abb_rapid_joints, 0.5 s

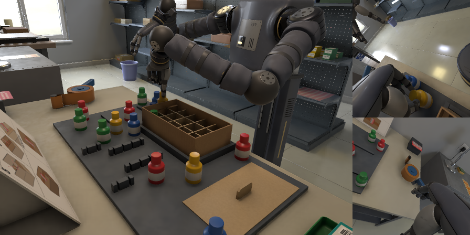R joints 55 58 -38 130 57 -98 54, 472 -246 191, 0 0 -100, 100 0 0, 96, tips 15 -12 123, 21 106 124, 4 106 125, -13 107 122, -28 104 102. L joints 59 24 -49 87 90 -92 -53, 512 53 104, 0 0 -100, 27 96 0, 8, tips 15 -30 123, 15 -63 125, 7 -44 71, -10 -40 62, -21 -40 56. Torso joints 633. Base. Camera 824 847 386, -38 -83 -41, -91 41 3
T_ROB_R: MoveAbsJ [55.4,58.3,-37.6,130.5,57.2,-98.0,53.5], vmax, fine, tool0;
T_ROB_R: g_MoveTo 96.0;
T_ROB_R: Set_thumb [14.9,-12.0,123.1];
T_ROB_R: Set_index [21.1,105.6,124.2];
T_ROB_R: Set_middle [3.9,106.3,125.3];
T_ROB_R: Set_ring [-12.5,106.7,121.6];
T_ROB_R: Set_little [-28.1,104.4,102.2];
T_ROB_L: MoveAbsJ [59.4,24.3,-48.6,87.2,89.6,-91.6,-52.8], vmax, fine, tool0;
T_ROB_L: g_MoveTo 8.4;
T_ROB_L: Set_thumb [15.5,-29.8,123.5];
T_ROB_L: Set_index [15.3,-62.9,124.7];
T_ROB_L: Set_middle [6.7,-43.5,70.9];
T_ROB_L: Set_ring [-9.8,-40.2,62.3];
T_ROB_L: Set_little [-21.2,-40.3,56.0];
Set_torso [632.6];
Set_base [0.0,0.0,0.0];

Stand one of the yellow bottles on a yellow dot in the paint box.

T_ROB_R: MoveAbsJ [55.5,58.2,-37.6,130.5,57.2,-98.1,53.5], vmax, fine, tool0;
T_ROB_L: MoveAbsJ [67.3,28.0,-43.1,83.4,95.3,-99.8,-51.9], vmax, fine, tool0;
T_ROB_L: g_MoveTo 0.0;
T_ROB_L: Set_thumb [16.2,-38.9,120.9];
T_ROB_L: Set_index [16.6,-53.5,122.0];
T_ROB_L: Set_middle [6.8,-43.6,65.9];
T_ROB_L: Set_ring [-9.8,-41.3,57.1];
T_ROB_L: Set_little [-21.0,-40.7,52.4];
Set_base [-0.1,0.0,0.0];
